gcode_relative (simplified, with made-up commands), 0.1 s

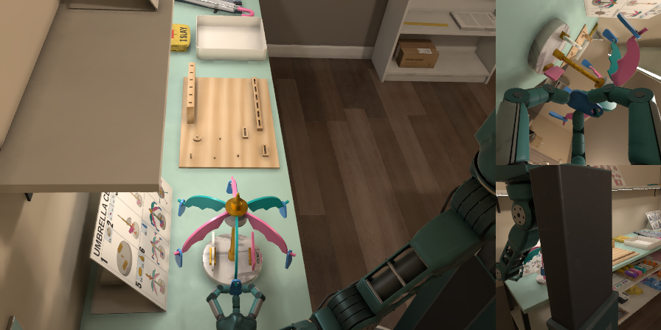R 504 -162 139, -30 -95 -13, 3 -14 99, 31, tips 0 -23 136, 21 12 136, -21 12 137. Base. Camera 733 374 1183, -27 -64 -72, -95 32 7

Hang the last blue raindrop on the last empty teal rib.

G91 G1 X-0.8 Y-0.2 Z-2.7 A0.0 B0.0 C0.0 S16.1
